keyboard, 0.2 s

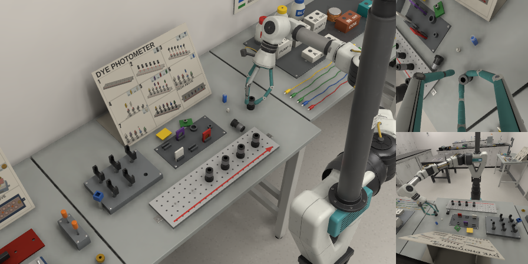R 195 1360 1376, -26 91 -33, 56 42 71, 33, tips 0 -28 200, 18 9 200, -18 9 200. Base. Camera 1406, 0 75 67, 100 0 0

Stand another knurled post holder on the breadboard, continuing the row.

> a1 f1 s1 i8 l6 z5 thumb 0 -1 0 index 2 2 0 middle -2 2 0
